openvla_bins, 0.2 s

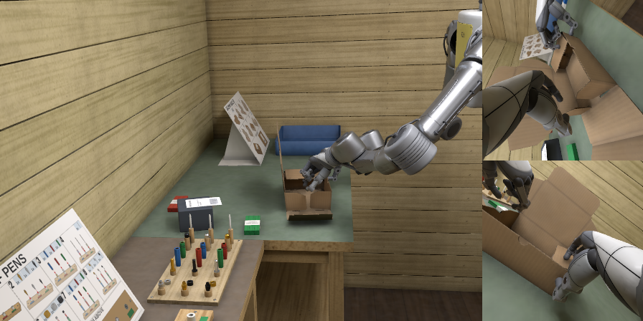R 296 60 2148, -47 85 23, -88 -44 -16, 28, tips 15 21 122, 16 82 124, 7 47 80, -11 43 71. L 218 92 1938, -59 79 17, 13 30 -94, 17, tips 16 -27 122, 18 -74 123, 7 -47 80, -11 -44 71. Base. Camera 720, -5 -96 -27

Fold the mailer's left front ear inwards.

128 128 128 128 128 128 64 128 128 128 128 128 128 128 128 128 128 128 128 123 137 131 128 127 128 28 129 124 128 128 130 129 128 128 128 128 128 128 128 128 128
